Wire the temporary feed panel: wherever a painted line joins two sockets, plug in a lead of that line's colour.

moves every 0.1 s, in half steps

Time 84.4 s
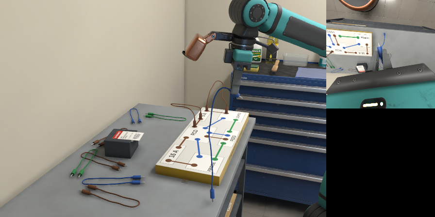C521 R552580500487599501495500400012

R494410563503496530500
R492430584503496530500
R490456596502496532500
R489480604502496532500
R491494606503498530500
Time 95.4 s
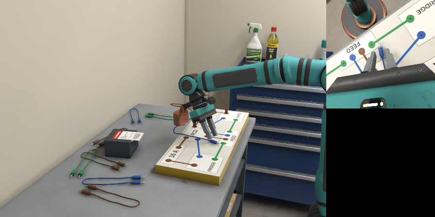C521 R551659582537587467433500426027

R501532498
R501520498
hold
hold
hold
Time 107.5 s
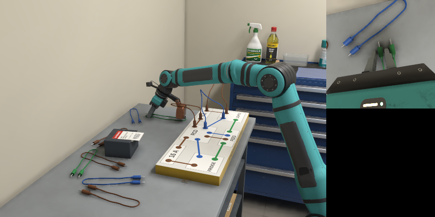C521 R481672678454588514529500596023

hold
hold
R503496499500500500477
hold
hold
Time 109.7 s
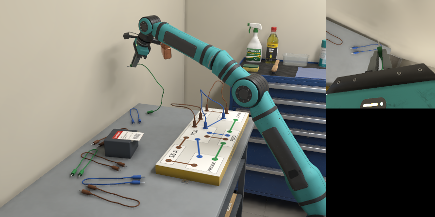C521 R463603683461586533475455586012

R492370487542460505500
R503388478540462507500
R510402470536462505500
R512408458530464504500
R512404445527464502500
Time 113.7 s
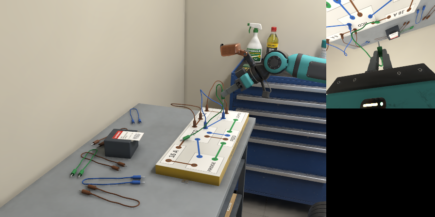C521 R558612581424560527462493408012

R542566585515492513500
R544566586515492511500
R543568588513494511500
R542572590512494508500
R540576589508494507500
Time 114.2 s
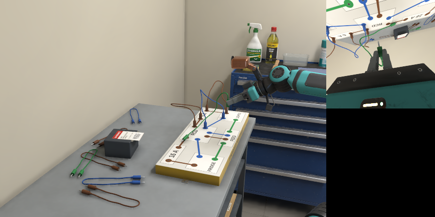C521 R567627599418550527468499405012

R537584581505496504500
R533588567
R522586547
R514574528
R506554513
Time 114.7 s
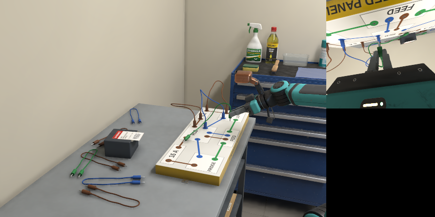C521 R572645610417549527470500405012

R503534503
hold
R502506501
hold
hold
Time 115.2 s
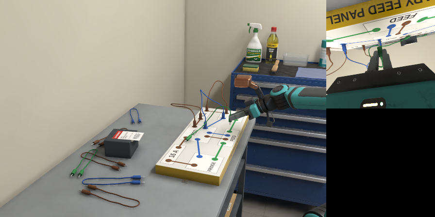C521 R572648611417549527469500405012

hold
hold
hold
hold
hold
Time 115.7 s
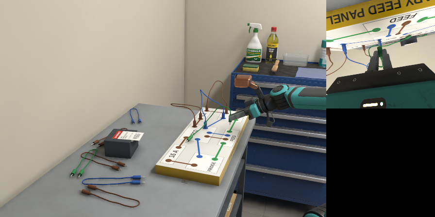C521 R572648611417549527469500405012

hold
hold
hold
hold
hold
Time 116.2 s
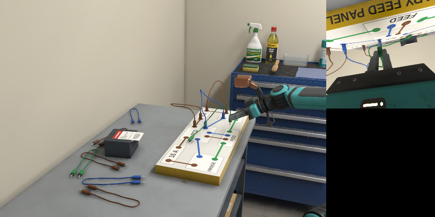C521 R572648611417549527469500405012

hold
hold
hold
hold
hold
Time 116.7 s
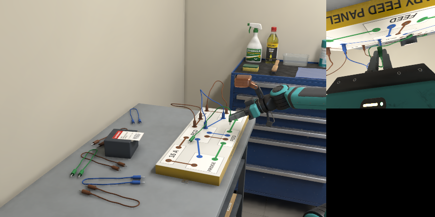C521 R572648611417549527469500405012

hold
hold
hold
hold
hold
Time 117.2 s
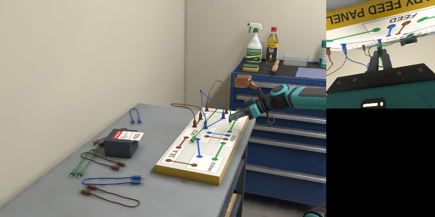C521 R572648611417549527469500405012

hold
hold
hold
R501510503
R499520502
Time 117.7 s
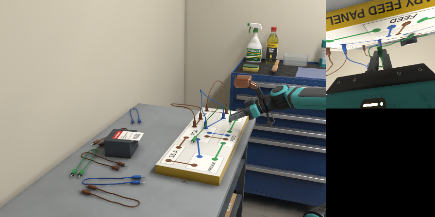C521 R572649611417549527470500405012

R499532502
R499536502
R502532501
R502528501
R502524501
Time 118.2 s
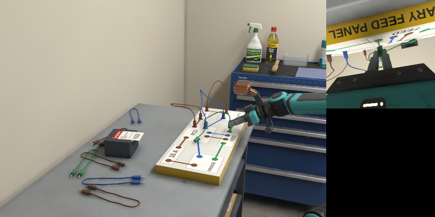C521 R572656611417549527469500405012

R502524501
R501530503500500500500
R501534504
R501530504
R501528504
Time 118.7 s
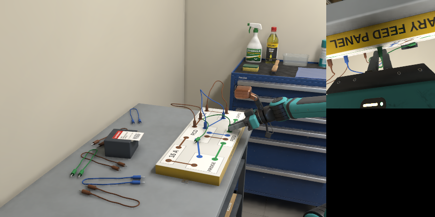C521 R572660610416547526470500405012

R499522504
hold
hold
hold
hold
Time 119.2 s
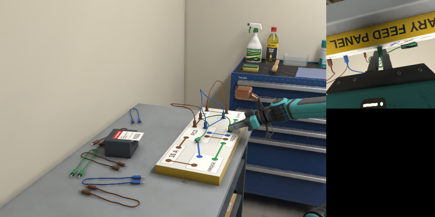C521 R572660610415546527470500405012

hold
hold
R499510504
R501498504498502493515
R501496504
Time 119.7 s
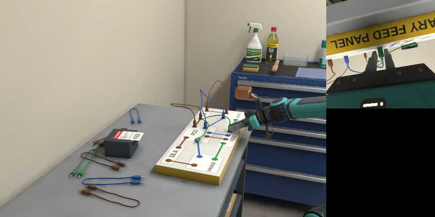C521 R572660611416547527469500405027

hold
R502494501501500498500
hold
hold
hold
R507494498
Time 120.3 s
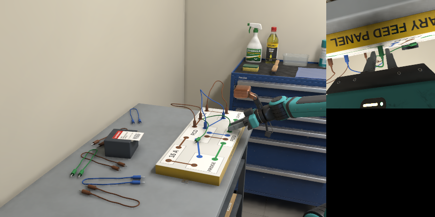C521 R572660611417548527469500405027

R514488496
R524476491498502499500
R529466488497506495500
R526458485493514489500
R518452483489520482500
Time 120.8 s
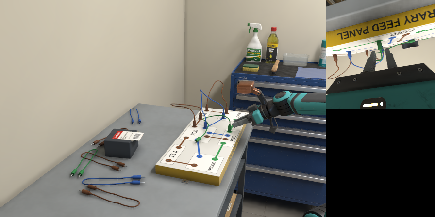C521 R577654608420552530465499406027

R505452485484526478500
R494452487483528475500
R482456490480532477500
R478460489478534476500
R475464488476536475500
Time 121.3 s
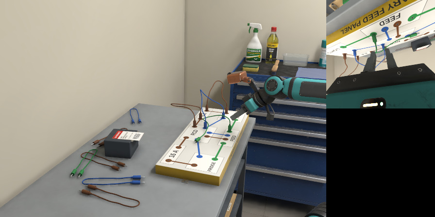C521 R574645605439570536445495417027

R469468486473540472500
R461474483469546471500
R454482481467552472500
R448490479465554472500
R447494476464556474500
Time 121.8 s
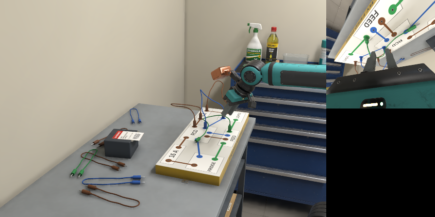C521 R565640601468588534418493443027

R445496476461556477500
R445496474460558481500
R446498472459558483500
R444498471458558486500
R444498473459558489500
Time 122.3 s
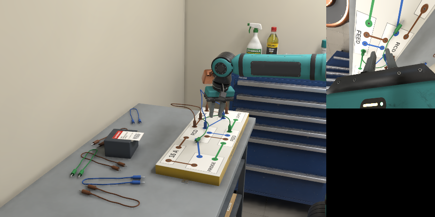C521 R554640596491598517402495481027

R445500474458558495500
R447502474459556497500
R447506474460554502500
R447512476463552503500
R452522478467550506500
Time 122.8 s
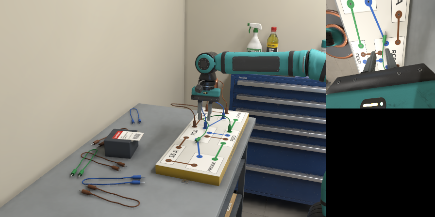C521 R541642590494599487404498528027

R462528481470546507500
R475534488474540508500
R484536493479532508500
R493532496485520506500
R499522497
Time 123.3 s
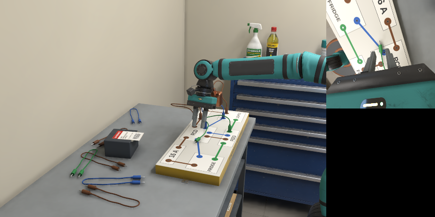C521 R536649588485595474414500551027

R503512499
hold
hold
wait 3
R501496496
hold
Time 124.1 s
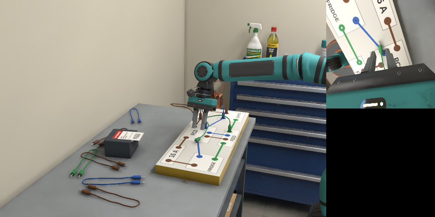C521 R536651588484595473414500551027

hold
hold
R503508497
R504522495
R504538493501502503500
R502550492
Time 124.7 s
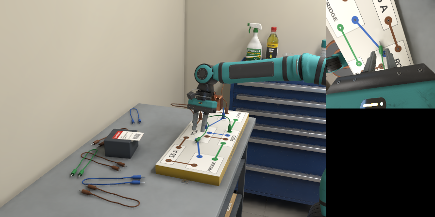C521 R536654587484595474414500552027

R504550495
R501542496
R503528499
R503516499
hold
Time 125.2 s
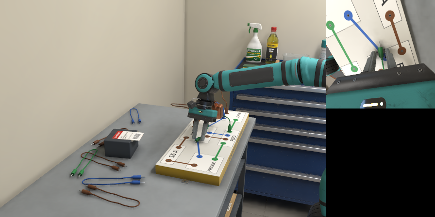C521 R536663586483595474415499552027

hold
hold
R501498498500500500473
hold
hold
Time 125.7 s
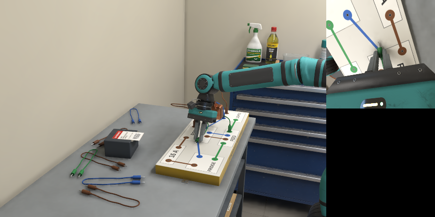C521 R536663586483595474415499552013

R503498499
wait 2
R504492501
R507482504503498499500
R513462511508490496500
R522444518515480492500
R531424527524468491500
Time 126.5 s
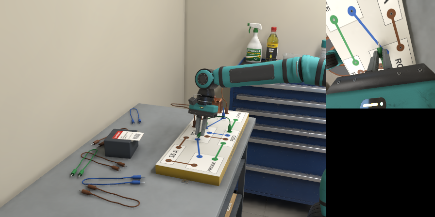C521 R538657589487597478411499546013

R539408536531462489500
R546398545535456490500
R551396550539452492500
R555402556542450493500
R559410559546448496500
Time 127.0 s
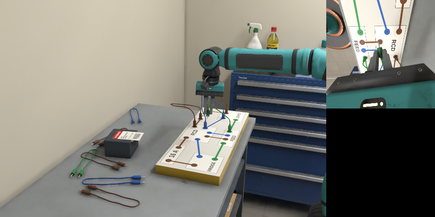C521 R548636600497600503401496512013

R566426568548446501500
R572446576549446505500
R579464587549448510500
R584478591549448512500
R587486596550450514500
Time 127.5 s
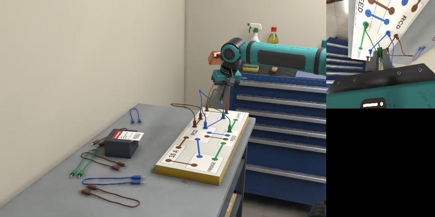C521 R563626617484593534405494471013

R587490596549450518500
R582502590546454521500
R576516584543456523500
R564538574541462522500
R555554564537466523500
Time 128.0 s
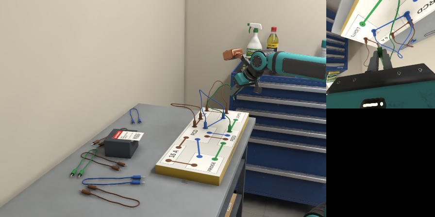C521 R578628634459577549420495441013

R545566550533470521500
R536568539529474520500
R528568530527478519500
R520564521524480518500
R512556514520480515500
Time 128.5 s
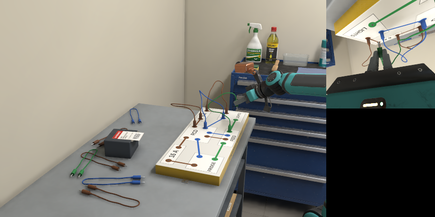C521 R585643642438557554434498425013

R508542509513486511500
R503528503
hold
hold
hold
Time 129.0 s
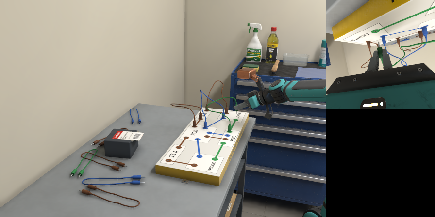C521 R585649643432551553438500421013

hold
hold
R502498501
hold
R501500503
hold
hold
R503498499
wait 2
R499508504
R496518507503500499500
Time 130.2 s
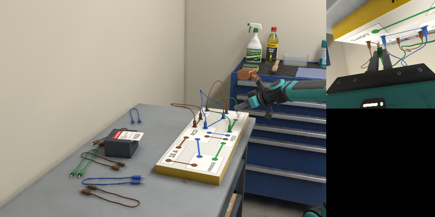C521 R585649644432551553438500421013

R495528509
R498532506
R501530503
R502524501
R503516499
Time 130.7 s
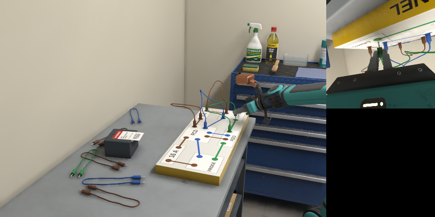C521 R584656645432551553438501421013

R503512499
hold
hold
hold
hold
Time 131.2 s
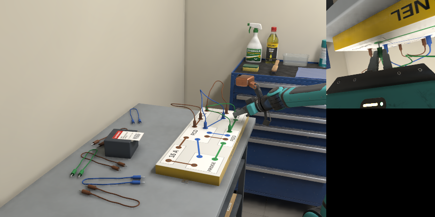C521 R584657645432551553438501421013

hold
R503498499498500499509
hold
R505498497
R508498494
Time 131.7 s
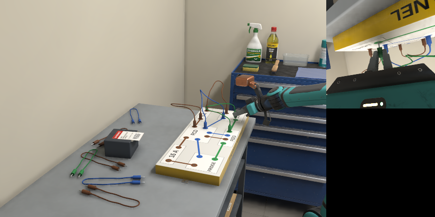C521 R584657644433551553438500421013

hold
hold
R505498497500500500500
hold
R503498499
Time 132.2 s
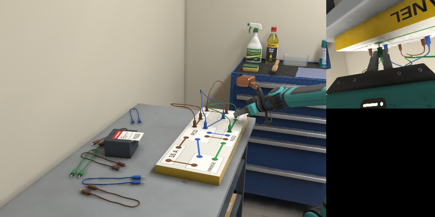C521 R585657644432551553438501421013

hold
R503498499500500500490
R503500499
R503502499
R503510499
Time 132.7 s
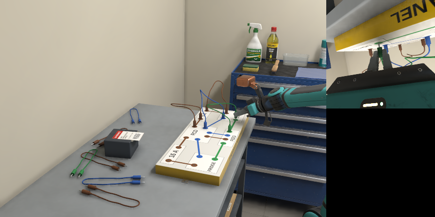C521 R585658644432551553438501421013

R502516501
R502522501
R502526501
R502528501
R502528501
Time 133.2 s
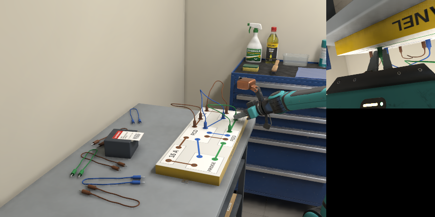C521 R585661644432550554438501421013

hold
hold
hold
R500508500
R500496500494500494514
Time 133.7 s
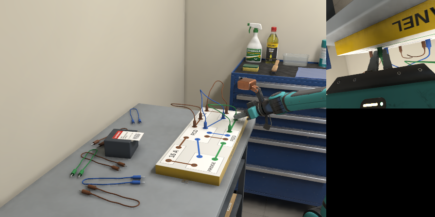C521 R585661644431548554438501421013

R500494500
hold
hold
hold
R502498501500500500500
hold
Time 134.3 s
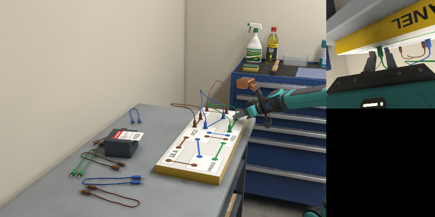C521 R585660644433551553438500421027

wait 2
R508492496
R513486492
R523470482
R528452478497498497500
R531422476494496492500
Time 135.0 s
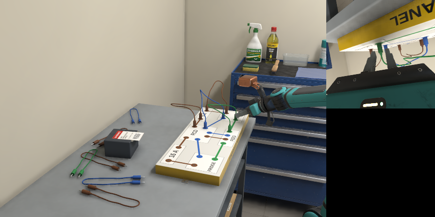C521 R588656642433552553439500421027

R528396480490494486500
R520370485485492480500
R510356489482490477500
R494360485481490473500
R475378473480490472500
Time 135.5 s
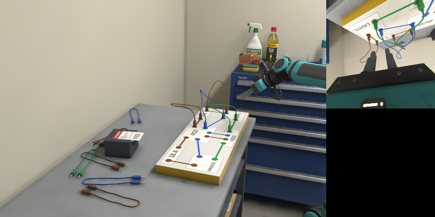C521 R591630638438566543444500417027

R449408450480488470500
R427440432482488471500
R411468418483488474500
R403486411485490474500
R398496406485490476500
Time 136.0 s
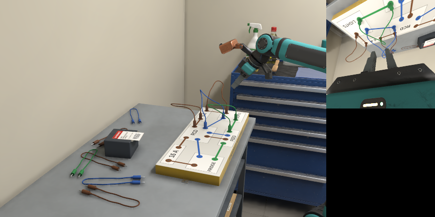C521 R576617624452583529450501413027

R395500403483488474500
R392502399483488474500
R387502396484486472500
R382506392484486472500
R380514391483486469500
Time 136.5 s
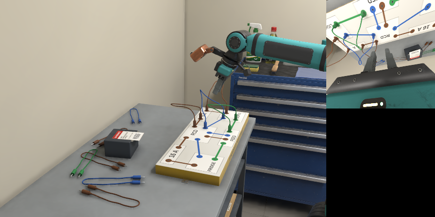C521 R552617603469594516458502409027

R380524391483488469500
R382534392483488469500
R384540391485488470500
R384544391485486468500
R384544391485486468500
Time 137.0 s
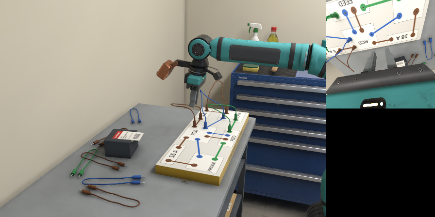C521 R527623580492600505466502406027

R384546393485486468500
R384546393487488468500
R384546393488488467500
R384546393488488467500
R386548393488488467500
